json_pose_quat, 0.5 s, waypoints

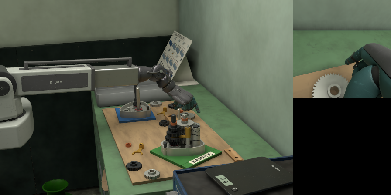R 823 144 54, 22 30 -93, 75 -66 -3, 65, tips 15 -10 122, 15 104 118, 7 36 87, -9 31 78, -18 32 70. Base. Camera 305 -1556 695, 18 93 -31, 98 -20 -4
{"arm": {"position": [0.823, 0.144, 0.054], "rotation": [0.092, -0.896, -0.401, -0.165], "gripper": 0.065, "thumb": [0.015, -0.010, 0.122], "index": [0.015, 0.104, 0.118], "middle": [0.007, 0.036, 0.087], "ring": [-0.009, 0.031, 0.078], "little": [-0.018, 0.032, 0.070]}, "base": [0.000, 0.000, 0.000]}

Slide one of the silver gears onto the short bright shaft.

{"arm": {"position": [0.824, 0.144, 0.023], "rotation": [0.091, -0.897, -0.400, -0.165], "middle": [0.006, 0.036, 0.087], "little": [-0.018, 0.033, 0.070]}}
